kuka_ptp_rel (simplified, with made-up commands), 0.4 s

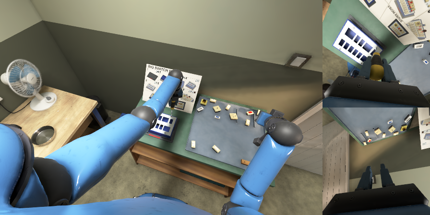R joints 17 5 133 0 -87 0, 540 -359 410, 75 -23 -62, 29 96 0, 26. L joints -14 50 39 0 -89 -143, 678 64 218, 0 0 -100, 39 -92 0, 30. Torso joints 827. Base. Camera 100 15 945, 58 13 -80, 21 -98 0

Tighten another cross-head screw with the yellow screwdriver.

L: PTP_REL {A1 0.15, A2 -0.14, A3 0.26, A4 0.07, A5 -0.11, A6 -18.19}
L: GRIP(0.3)
